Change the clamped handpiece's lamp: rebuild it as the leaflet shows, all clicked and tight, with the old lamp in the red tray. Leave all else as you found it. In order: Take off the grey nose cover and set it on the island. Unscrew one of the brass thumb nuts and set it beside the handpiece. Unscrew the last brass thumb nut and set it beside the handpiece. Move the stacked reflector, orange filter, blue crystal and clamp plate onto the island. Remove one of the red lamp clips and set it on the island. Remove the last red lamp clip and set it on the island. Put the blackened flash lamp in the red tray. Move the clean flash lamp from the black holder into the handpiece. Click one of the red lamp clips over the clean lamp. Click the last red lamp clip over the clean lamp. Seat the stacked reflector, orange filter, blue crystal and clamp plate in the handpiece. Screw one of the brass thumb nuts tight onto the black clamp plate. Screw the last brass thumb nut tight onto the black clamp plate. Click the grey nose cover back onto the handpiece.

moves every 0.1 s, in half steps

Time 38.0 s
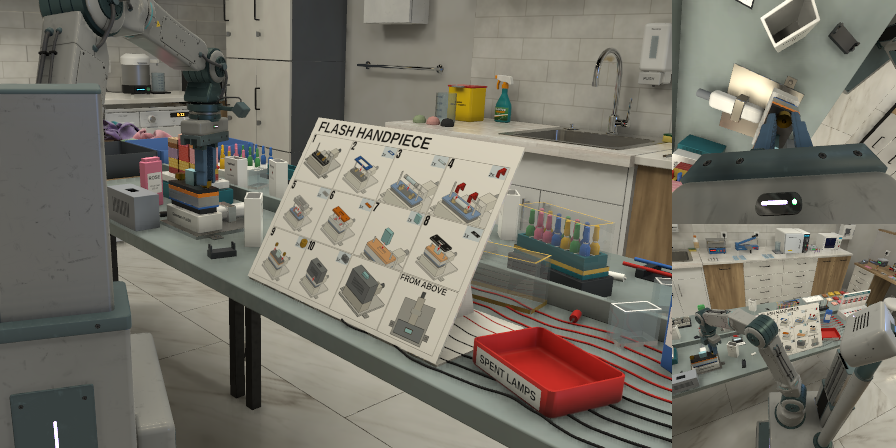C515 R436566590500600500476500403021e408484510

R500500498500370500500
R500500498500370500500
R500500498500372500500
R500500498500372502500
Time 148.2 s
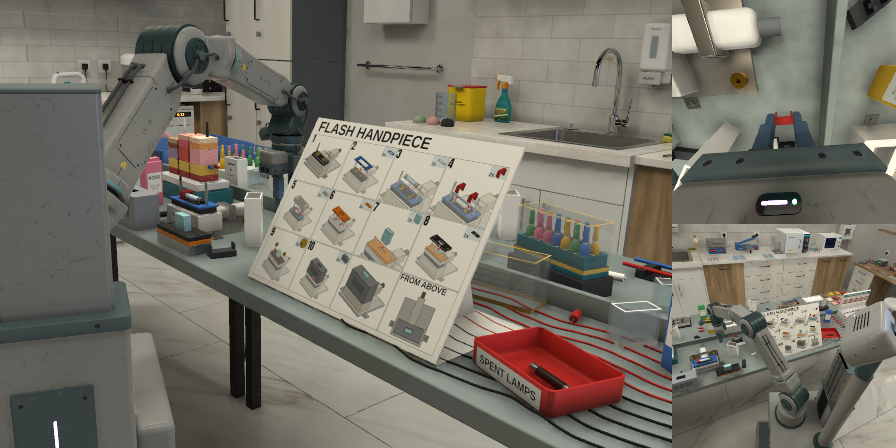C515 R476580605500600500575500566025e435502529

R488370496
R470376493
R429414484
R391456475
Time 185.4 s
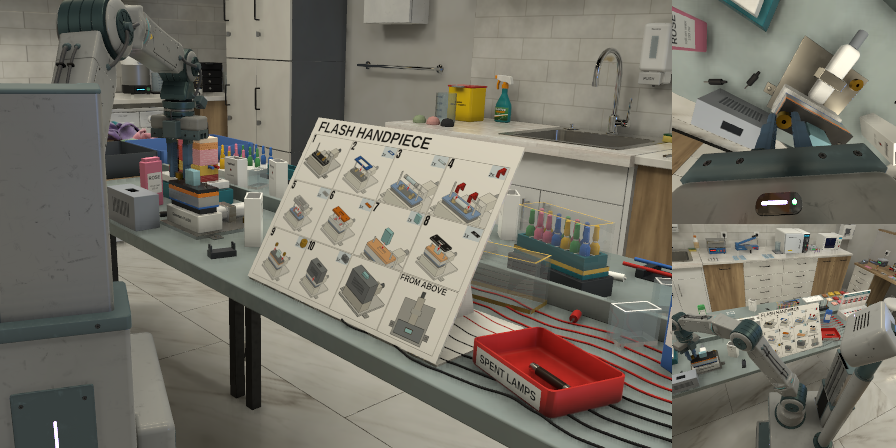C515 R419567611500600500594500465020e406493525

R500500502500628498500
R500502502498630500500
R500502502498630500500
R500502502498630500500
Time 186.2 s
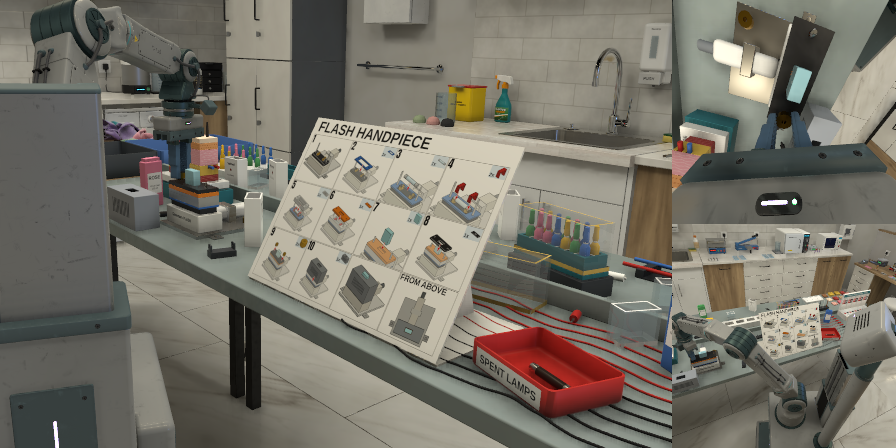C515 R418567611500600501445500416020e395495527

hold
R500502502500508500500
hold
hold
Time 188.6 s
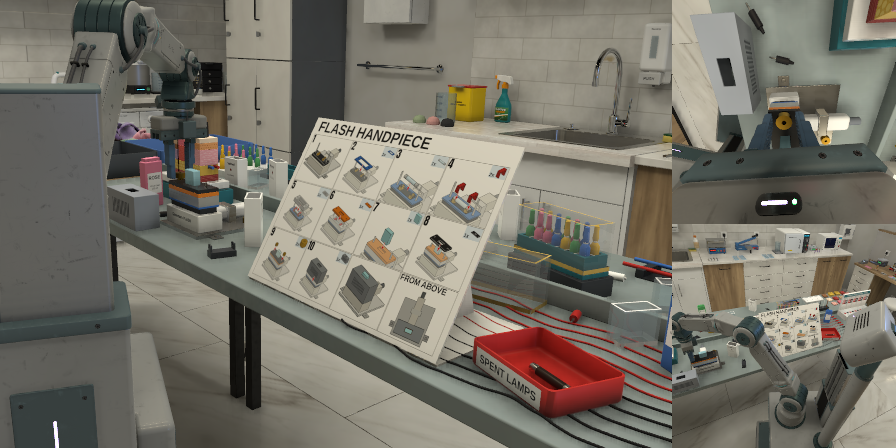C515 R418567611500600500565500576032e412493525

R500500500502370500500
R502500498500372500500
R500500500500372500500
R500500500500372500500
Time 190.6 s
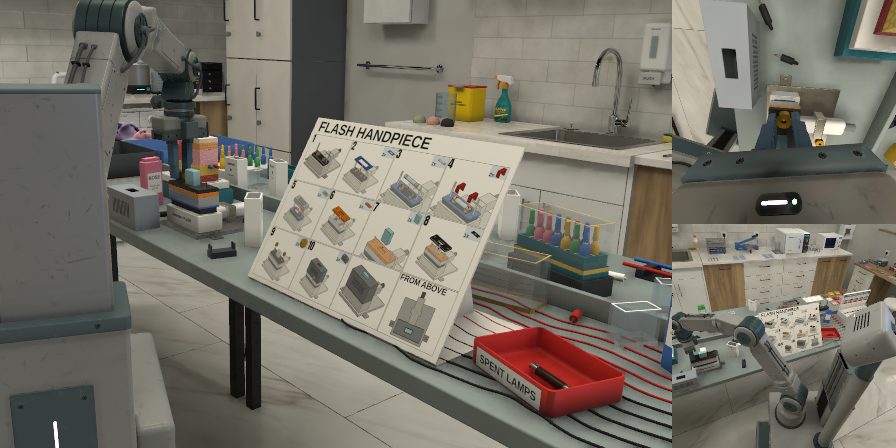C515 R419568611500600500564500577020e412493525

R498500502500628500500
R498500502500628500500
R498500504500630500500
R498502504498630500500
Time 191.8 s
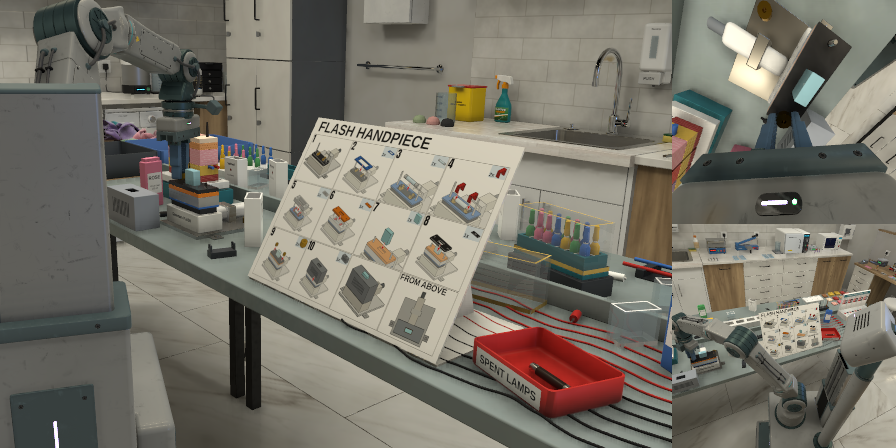C515 R418568611500600500476500403020e397494526

R502502502498612498500
R500502500500564500500
R500502500500522500500
hold
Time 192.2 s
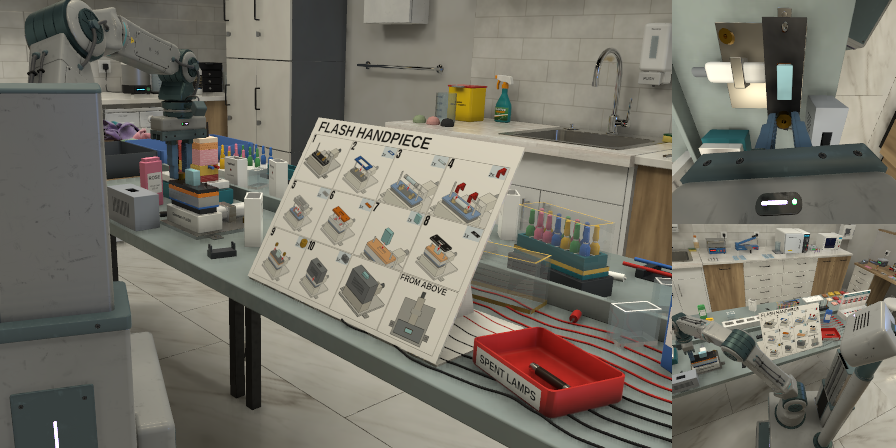C515 R418568611500600501431500428020e394495527

hold
R500502500500500500512
hold
hold
hold
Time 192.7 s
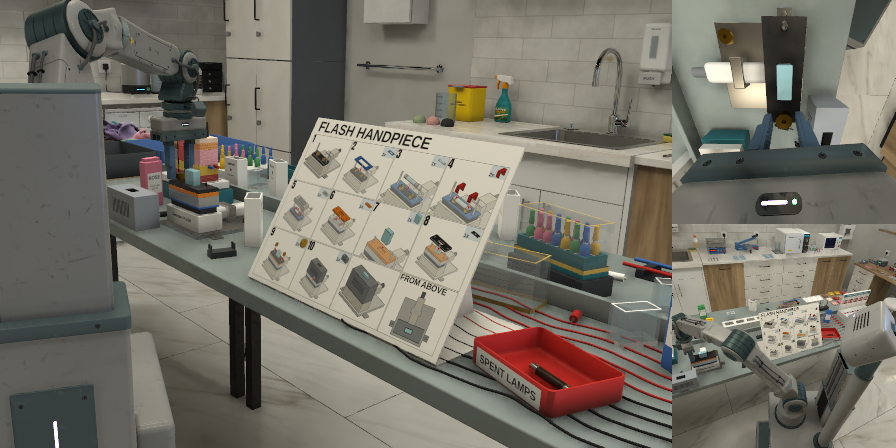C515 R418568611500600501431500428032e394495527

R502500500500480500500
R502500500500434500500
R500498500500394500500
R500498500500376500500
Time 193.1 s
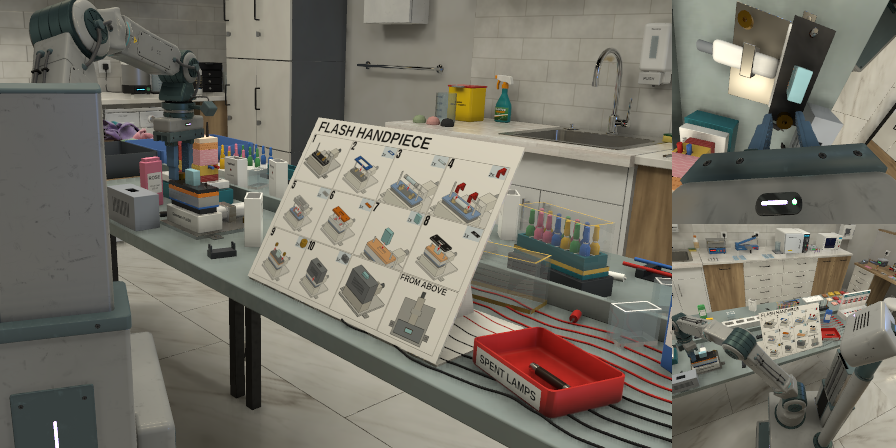C515 R419568611500600500464500407032e396495527

R500500500500372500500
R500500500500370502500
R500500500500370502500
R500498500502372502500
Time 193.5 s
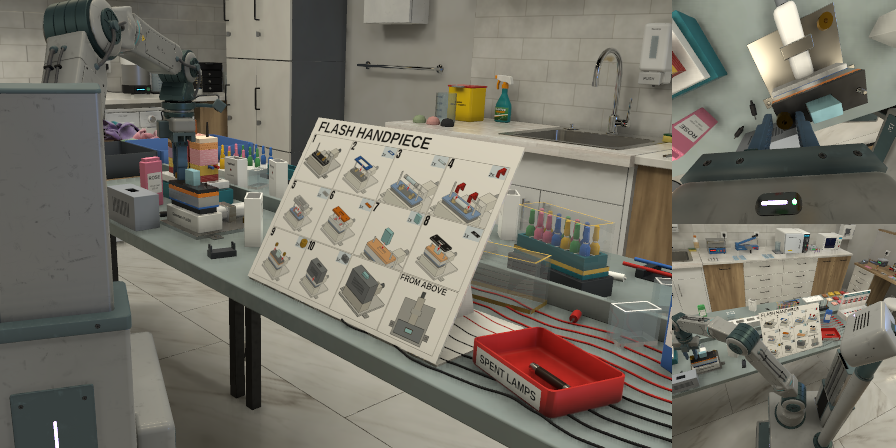C515 R418568611500600500540500409032e402493526

R500498500502372500500
R500498500500372500500
R500500500500370500500
R500502500500370502500
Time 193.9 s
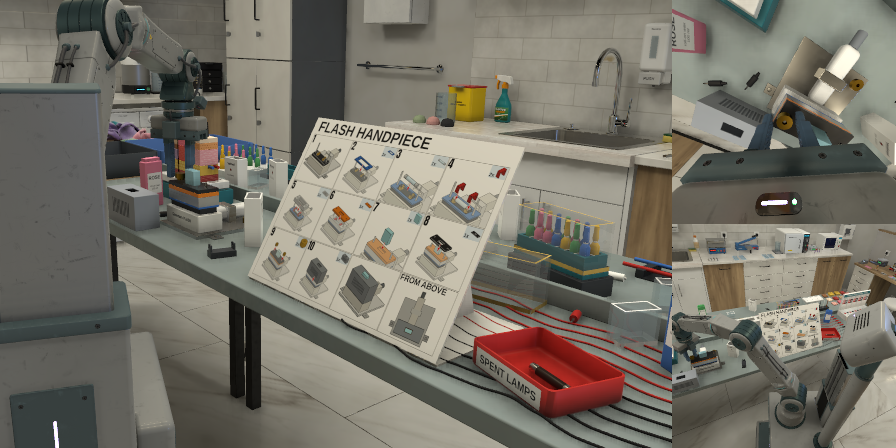C515 R418568611500600500599500485032e407493525

R500500498500372502500
R500500500500372500500
R500500500502372500500
R500498500502370500500
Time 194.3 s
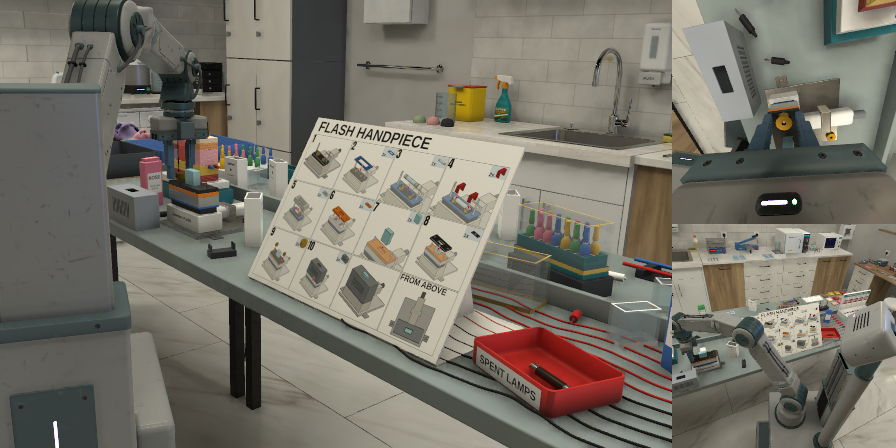C515 R418568611500600500573500568032e411493525

R502498500500370500500
R500500500500372500500
R500502500500372502500
R500500500500372502500
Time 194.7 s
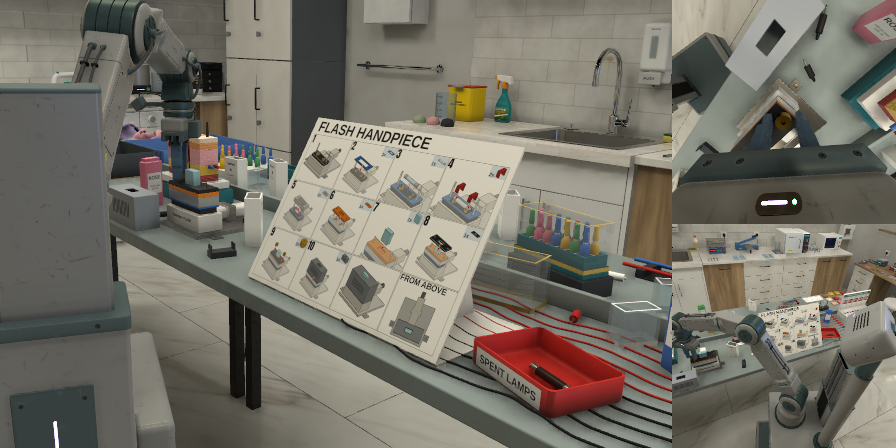C515 R418568611500600500492500600032e416493524

R500500500500370500500
R500500500500370500500
R500500500500390500480
R502500500500436500500
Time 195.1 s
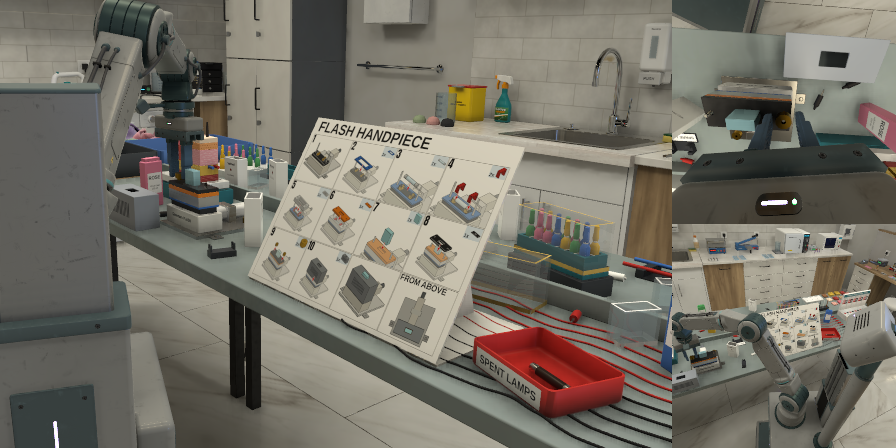C515 R419568611500600499419501559032e421494525

R500500500
hold
R498500500500520500500
R498500500500566500500
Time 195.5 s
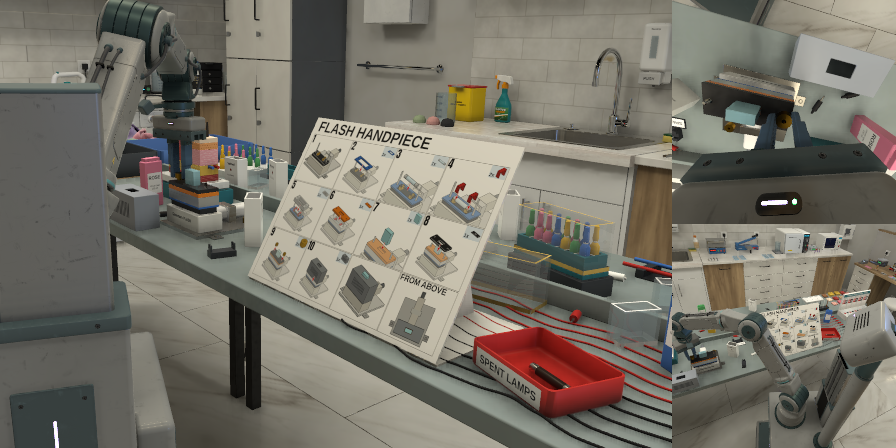C515 R419568611501600499414501551021e421494525

R498500500500606500500
R498500500500626500500
R498500500500628500500
R498500500500628498500
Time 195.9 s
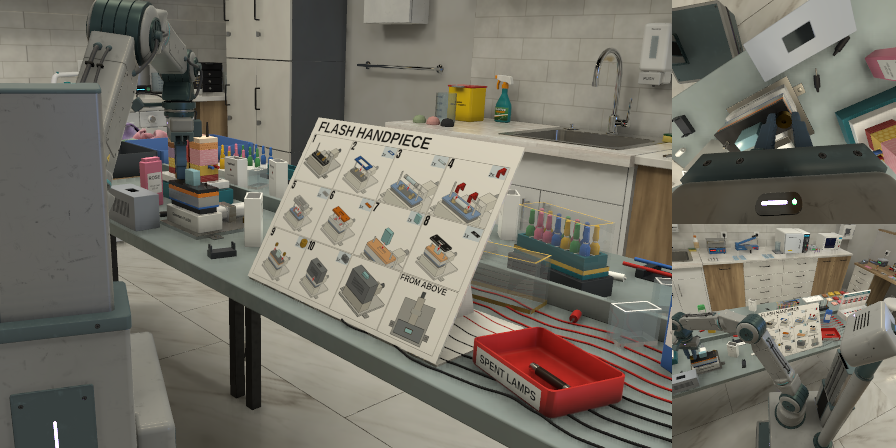C515 R419568611500600500480500598021e417493525

R498500500500628498500
R498500502500630498500
R498500502500630500500
R498500502500630500500
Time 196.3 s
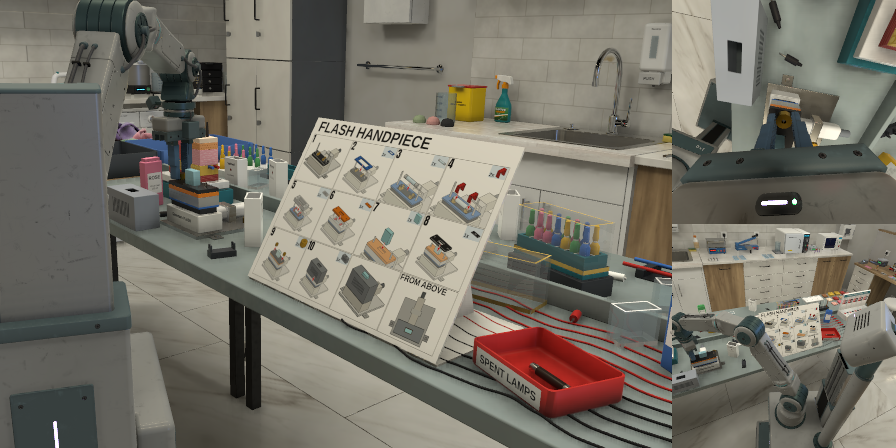C515 R419568611500600500564500577021e412492525

R498500502500630500500
R500500502500628500500
R500502502500628500500
R500502502498630500500
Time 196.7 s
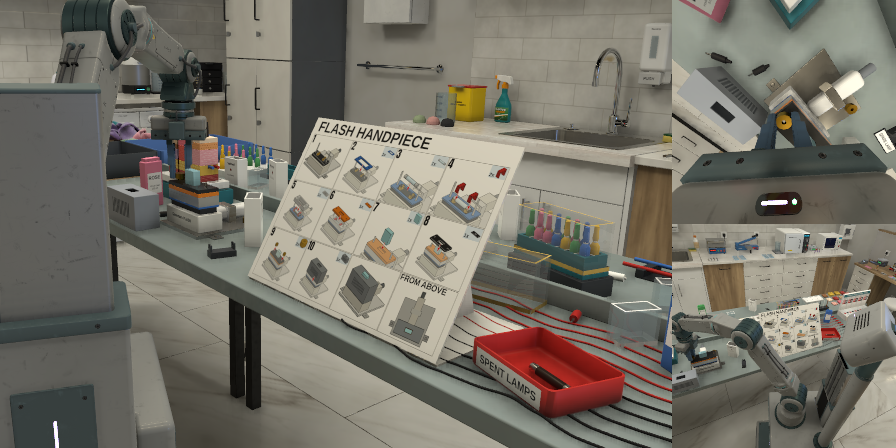C515 R419568611500600500600500509020e407493525

R498502502498630500500
R498502502500628500500
R498502502500628500500
R498502502500630498500
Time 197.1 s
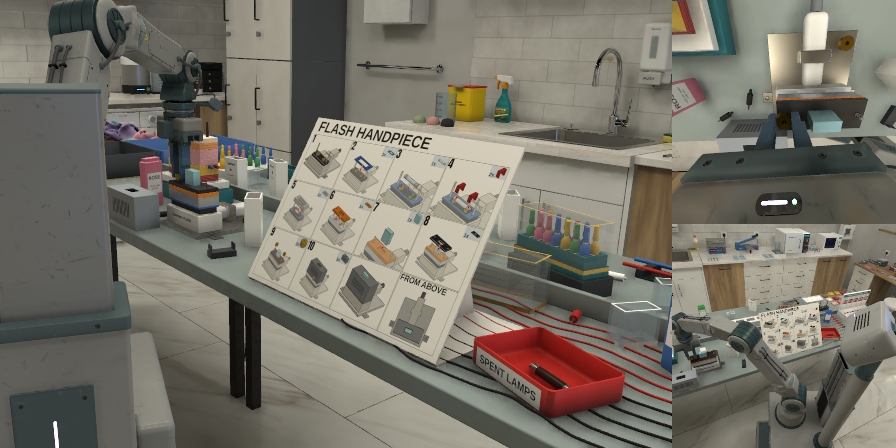C515 R419568611500600500561500420020e402493526

R500502502500630498500
R500502502498628498500
R500502502498628500500
R500502502500630500500
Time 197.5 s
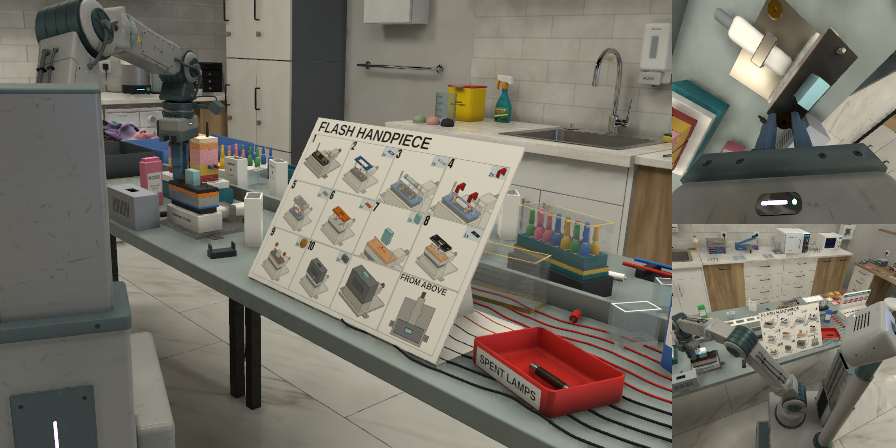C515 R419568611500600500476500403020e397494527

R500502502500612498500
R498502502500564498500
R498502502500522500500
hold
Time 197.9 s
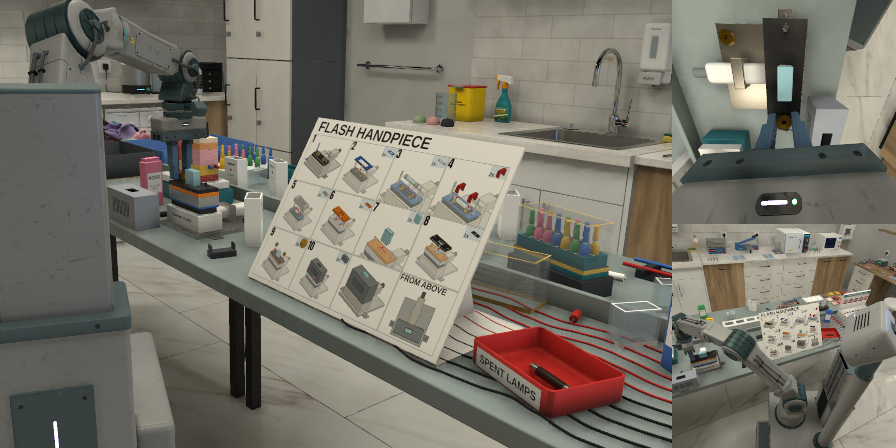C515 R419568611500600500431501427020e394495527

hold
R500502502500520500500
R500502502500540500490
R500502502500550500500
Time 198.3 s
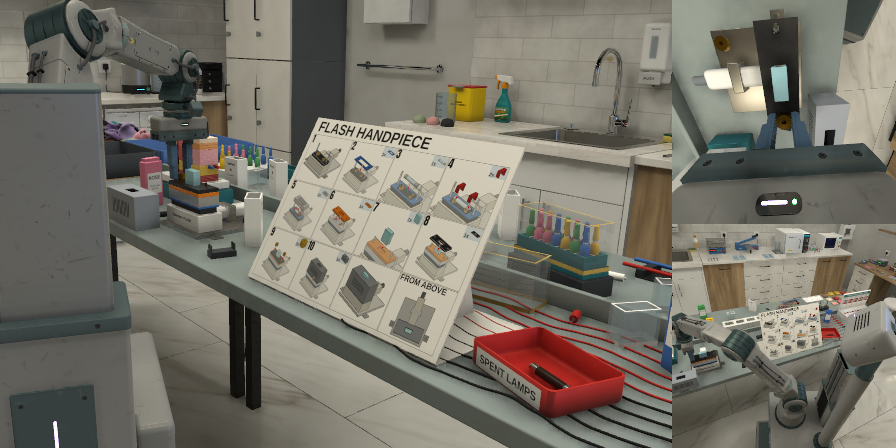C515 R419568611500600500422500437020e393496527

R500502502500552500500
R500502502500552500500
R500502502498550500500
R500502502498540500500
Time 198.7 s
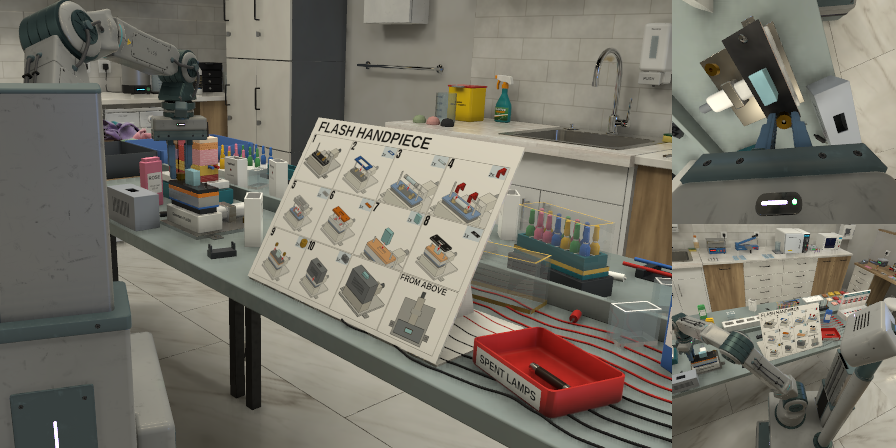C515 R419568611500600500406500467020e391497528

R500502502500528500500
R500500500500488500500
hold
hold
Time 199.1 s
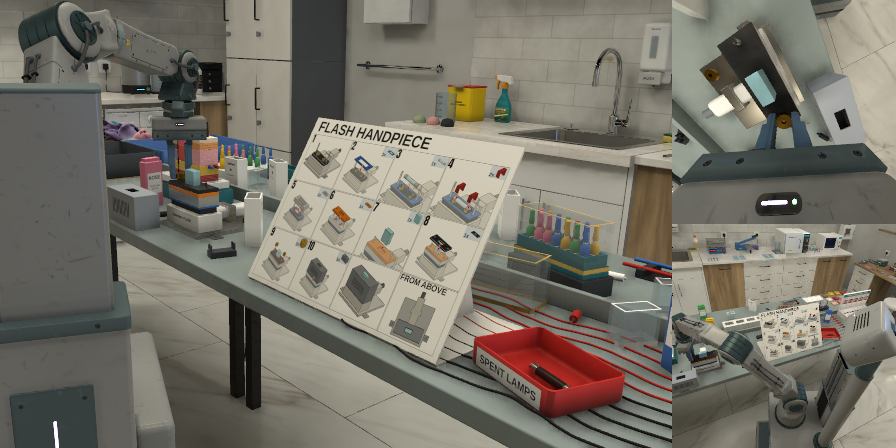C515 R419568611501600500405500469020e391497528

hold
hold
R500500500500498500512
hold
hold
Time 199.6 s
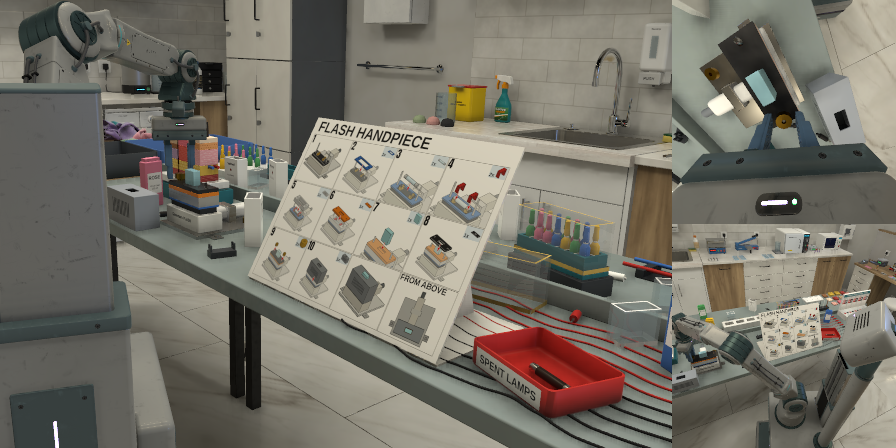C515 R419568611501600500405501469032e391497528

hold
R500488500500482502500
R500468500502450502500
R510446498502420502500
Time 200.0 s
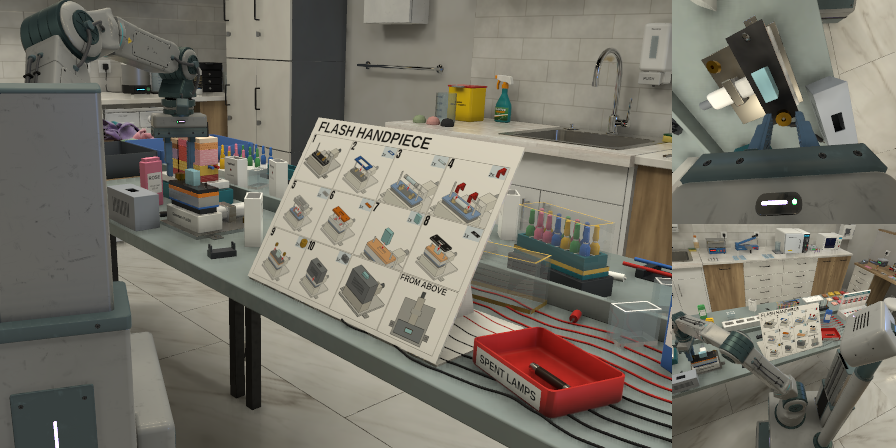C515 R418565611500600500411500455032e392496527

R524430495500400500500
R550436493500388500500
R578460490500384502500
R600482485500384502500
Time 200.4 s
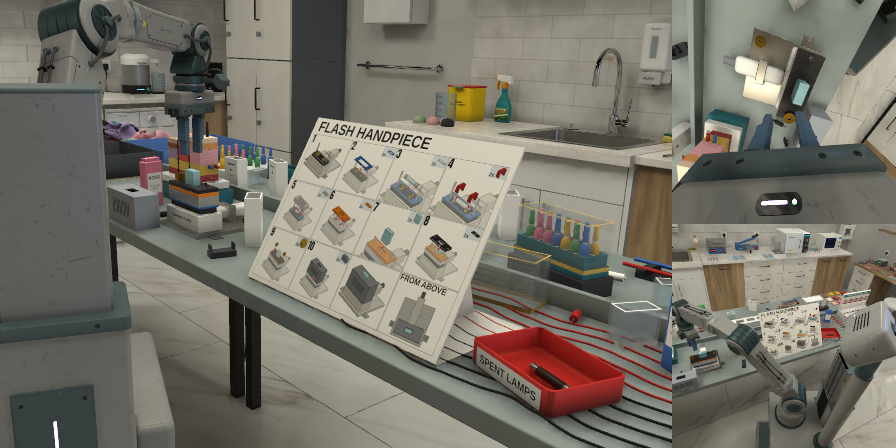C515 R427553610500600500465500406032e401493526

R608496487500384500500
R604506485502382500500
R600520485502382502500
R582544488500382500500
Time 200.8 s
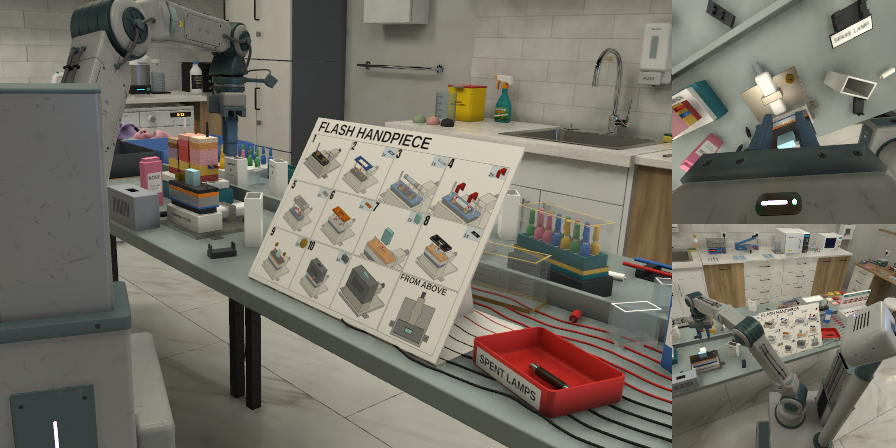C515 R449555607500600500544500410032e414493526

R552572494500384500500
R520588497500384500500
R506588500502384500500
R502576500502382500500
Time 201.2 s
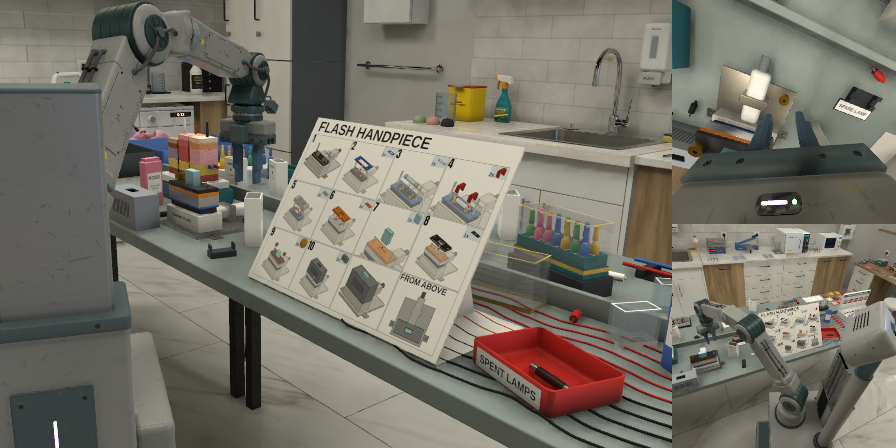C515 R456570606500600500595500470032e420495527

R500564500502382500500
R500552500500384500500
R500540498500384500500
R500526500500408500500
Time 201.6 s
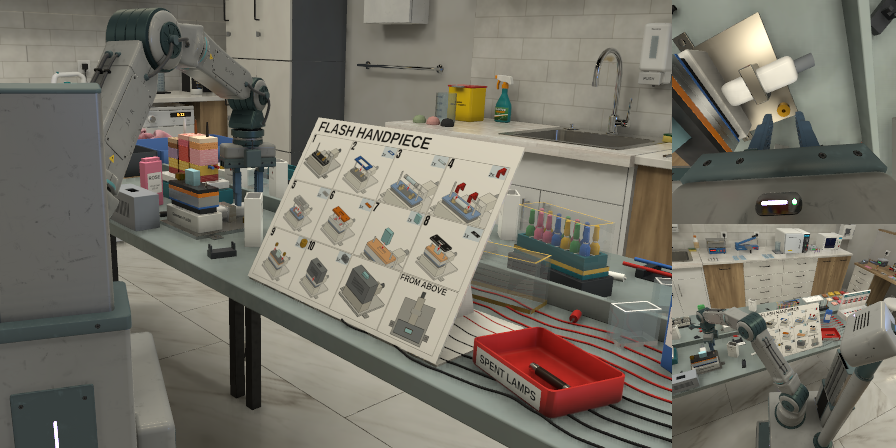C515 R456581606500600500592500540032e425497527

R500512500502450500500
hold
hold
hold
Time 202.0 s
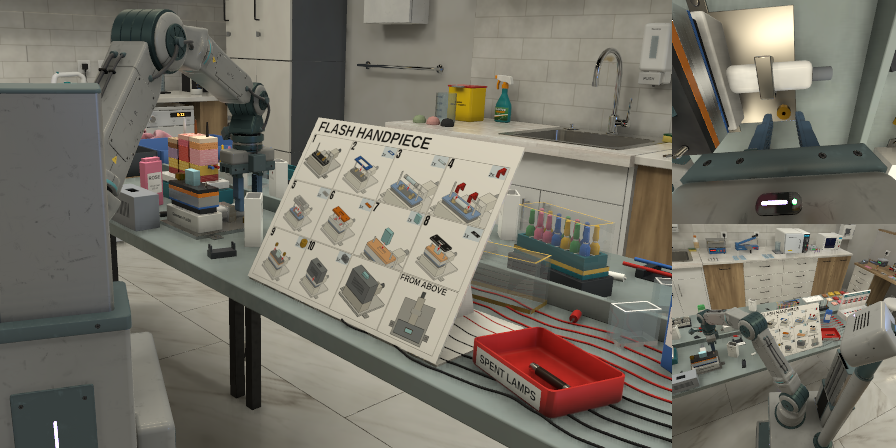C515 R456583606500600500574500567032e427497527

R500514500
R500528498
R500534498
R500528498
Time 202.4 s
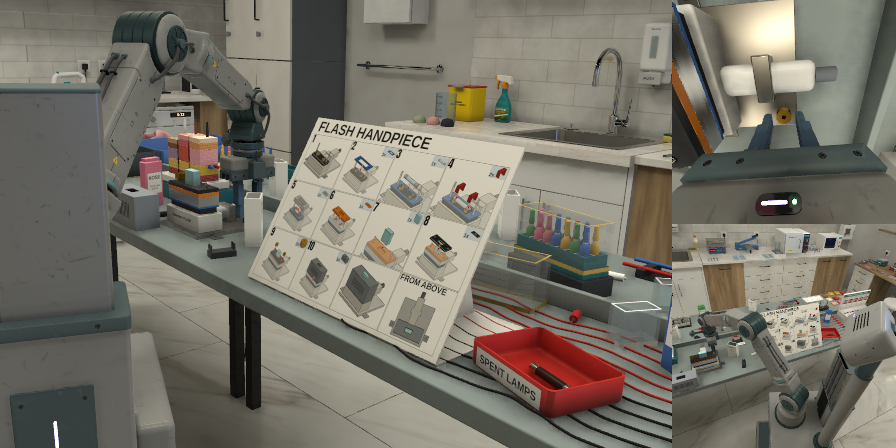C515 R456588605500600500575500567032e427497528

R500516500
hold
hold
R500500500498500500480
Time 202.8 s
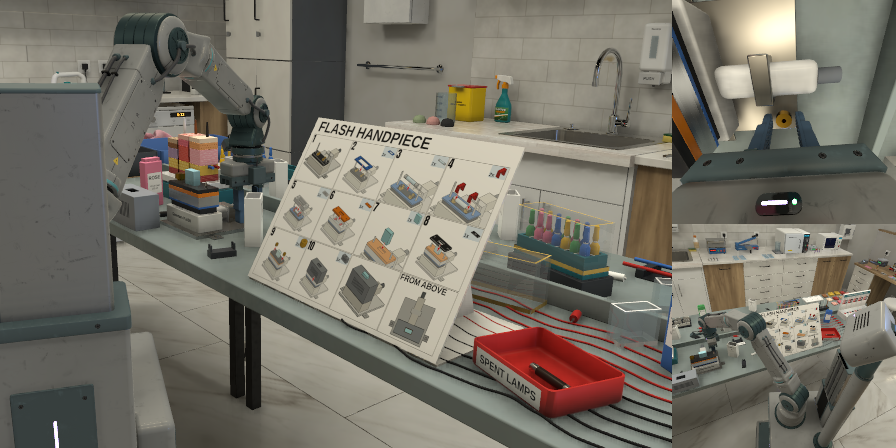C515 R456590605500600500575500567032e427498528

hold
R500500500
hold
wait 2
R500472500
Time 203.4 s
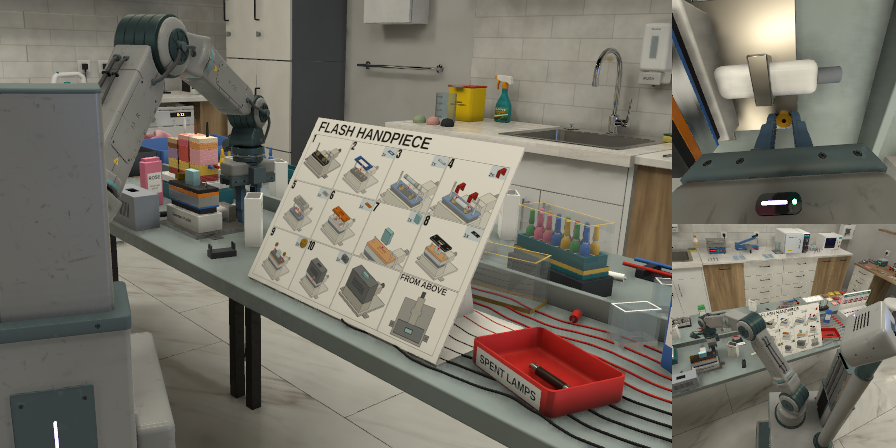C515 R456590605500600499575500567022e427498529

R500442500
R500404500502500500500
R500386500502498500500
R498372498500488500500
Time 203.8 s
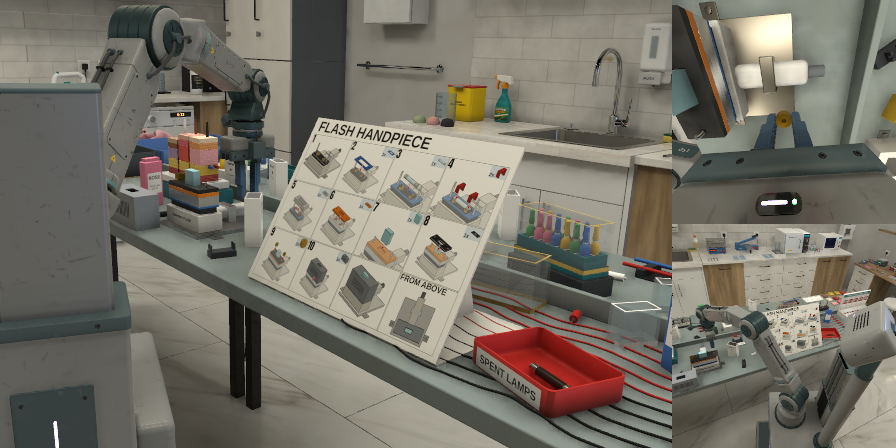C515 R456573606500600500574500567022e426495525

R492378492500470500500
R473404475500436500500
R453434455500404500500
R436466440500386500500
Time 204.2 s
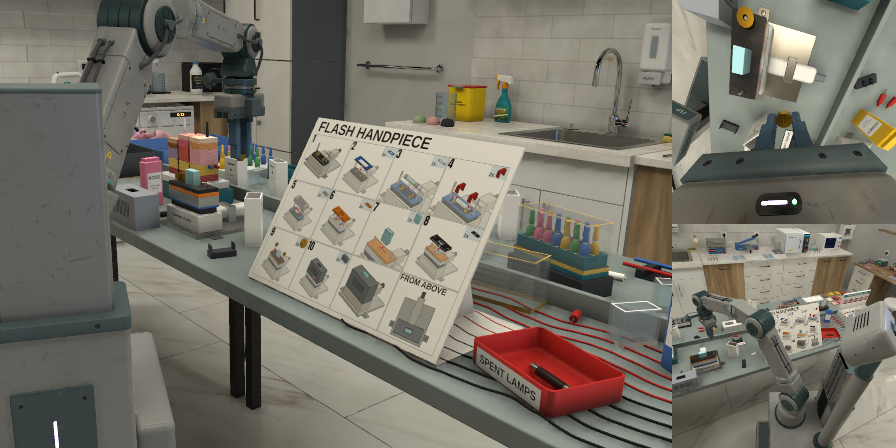C515 R451553601500600501542499591022e424489517

R432490436500382500500
R438512442498382500500
R447526454498382500500
R463540469498382502500
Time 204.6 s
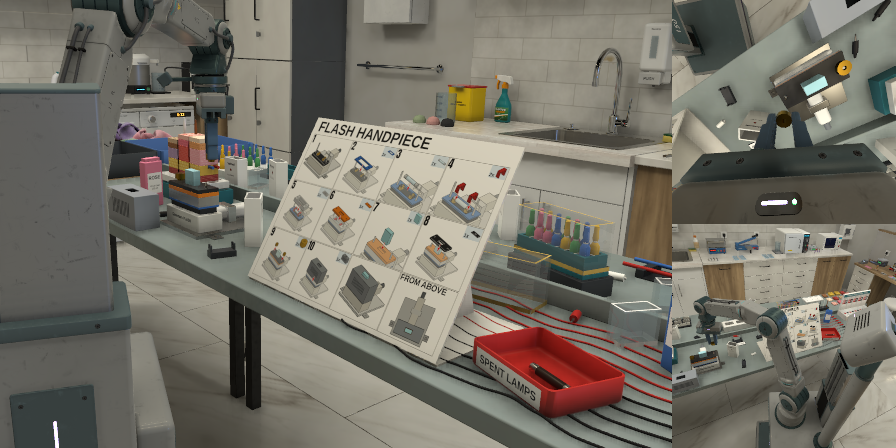C515 R439553590501600500472500596022e420482504

R479542481500386502500
R494534492500410502500
R498520498500436500500
R498512500500450500500
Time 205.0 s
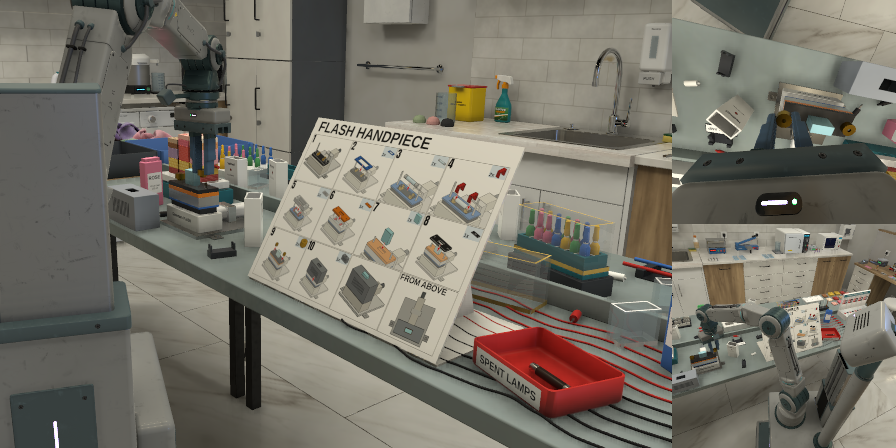C515 R435561587500600500414500551022e421482502

R500510500500454500500
R502510500500456502500e524504499
R500508500500470500500e528504497
hold
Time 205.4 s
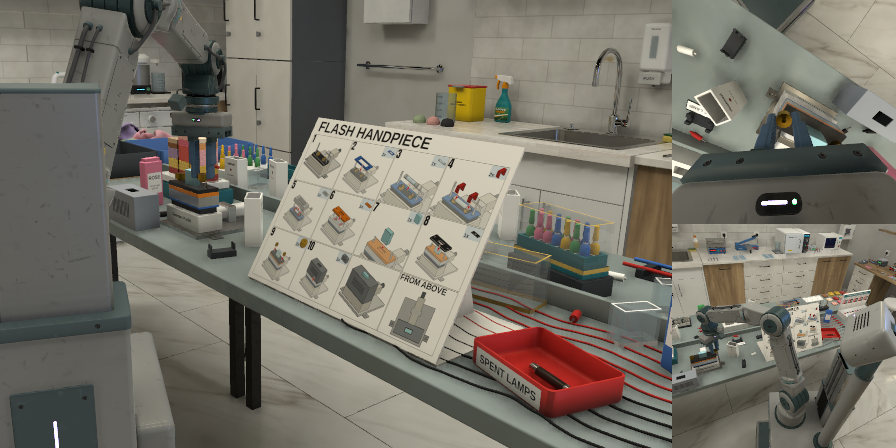C515 R436563587500600500403500524022e425482502

hold
hold
hold
R502498502
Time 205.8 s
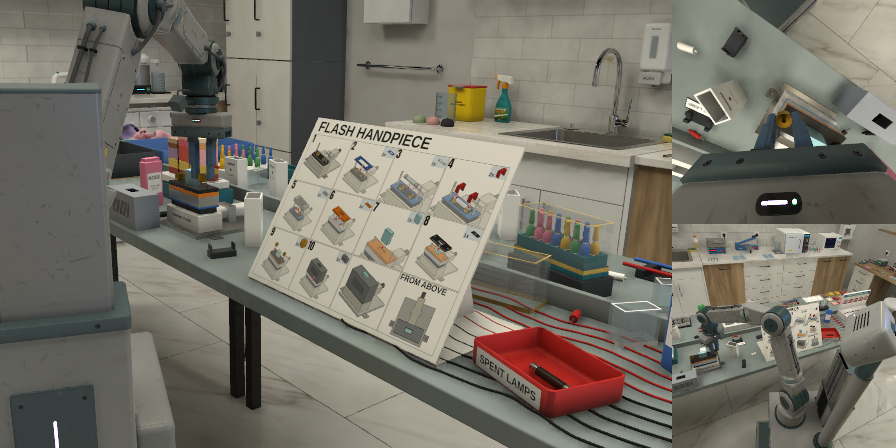C515 R435563587500600500403500523022e425482502

R502500506
R502502510
R500504512
R502502512
